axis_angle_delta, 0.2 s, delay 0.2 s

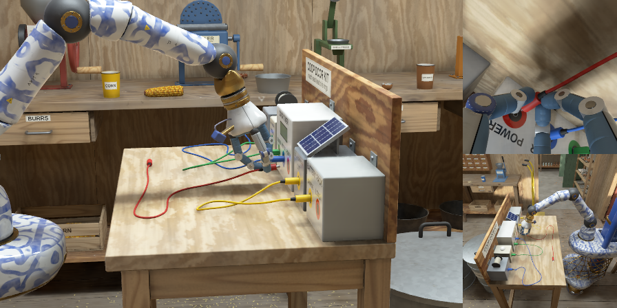R 666 66 52, 38 -1 -93, -14 99 -7, 6, tips 0 -15 145, 6 7 142, -6 8 142. Base. Camera 360 -1550 474, 14 96 -23, 99 -15 -1

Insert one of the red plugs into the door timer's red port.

position: 0.2 0.1 -0.3; rotation: -0.92 -0.39 0.09 0.4; gripper: 0.0; thumb: 0.0 1.3 -0.6; index: -1.0 -1.0 -0.7; middle: 0.8 -0.9 -0.6
base: 0.0 0.0 0.0
